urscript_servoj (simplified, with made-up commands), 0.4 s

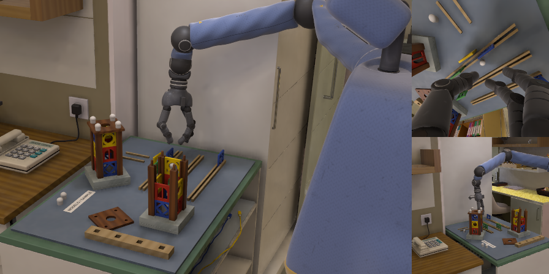R joints 108 40 -122 83 -66 27 -109, 864 -327 126, -7 20 -98, -46 -87 -15, 30, tips 0 -14 177, 15 57 178, -15 21 178. Torso joints 651. Base. Camera -287 1128 930, 53 -75 -39, -81 -58 4
servoj([1.8927, 0.7056, -2.1340, 1.4532, -1.1563, 0.4720, -1.9076])
rq_move(204)
set_thumb([0.000, -0.014, 0.177])
set_index([0.015, 0.057, 0.178])
set_middle([-0.015, 0.021, 0.178])
set_torso([0.651])
set_base([0.000, 0.000, 0.0000])

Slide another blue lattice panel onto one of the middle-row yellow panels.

servoj([1.8439, 0.7143, -2.1268, 1.4096, -1.1274, 0.4496, -1.8576])
rq_move(205)
set_base([0.000, 0.000, -0.0004])
